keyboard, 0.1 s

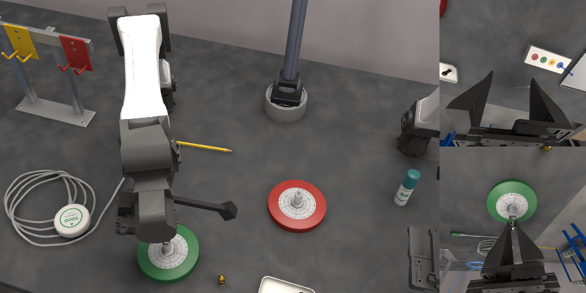R -107 748 410, -24 97 -1, 12 2 -99, 13. L 347 716 349, -2 100 3, 98 3 -22, 75. Camera 827, -1 77 64, 100 2 0

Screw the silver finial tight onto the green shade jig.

R> e4 x2
